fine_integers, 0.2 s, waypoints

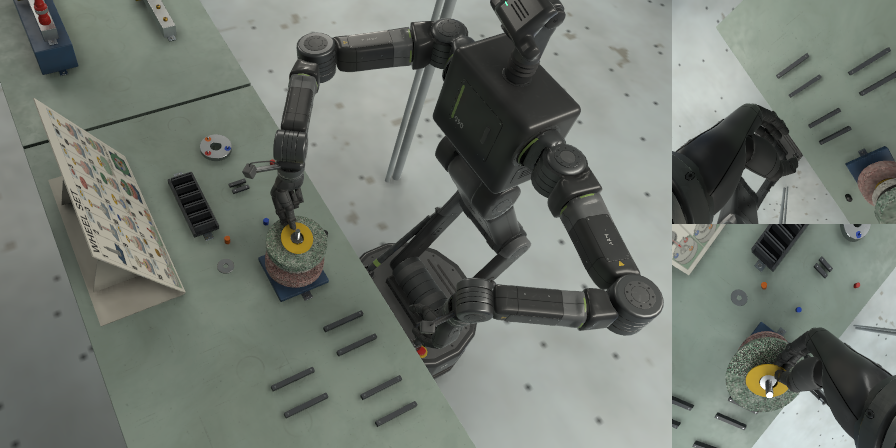R 523 -39 1025, 0 69 -72, 1 -72 -69, 0, tips 15 40 125, 24 53 126, 6 53 126, -10 43 56, -22 42 51. L 393 320 1048, 8 -75 -66, 1 -66 75, 40, tips 15 -19 124, 21 -74 125, 4 -75 125, -12 -75 122, -28 -77 109. Base. Camera 965 696 2294, -35 -45 -82, -87 48 11
52324,-3915,102496,-23759,-127,-116,0,1471,3956,12462,2407,5278,12562,588,5313,12617,-1003,4309,5557,-2180,4154,5088,39256,31961,104752,22866,524,910,4037,1504,-1917,12429,2108,-7436,12536,397,-7472,12545,-1200,-7469,12179,-2784,-7718,10949,0,0,0

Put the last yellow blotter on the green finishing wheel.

52404,-3988,102087,-24440,-139,-132,0,1523,4829,12199,2271,4753,12366,554,4767,12335,-1017,4339,5537,-2139,4152,5087,39248,31964,104736,22863,525,909,4004,1514,-1906,12431,2102,-7385,12532,400,-7479,12541,-1195,-7445,12174,-2780,-7736,10948,3,18,-1
